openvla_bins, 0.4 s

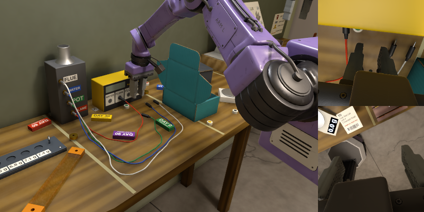R 543 -358 1104, -7 88 47, 86 -19 48, 94. L -81 -49 1021, -13 84 53, 75 -27 61, 26. Base. Camera 510, 7 -88 -47

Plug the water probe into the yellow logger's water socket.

128 128 128 128 128 128 255 152 133 138 126 136 132 70 128 128 128
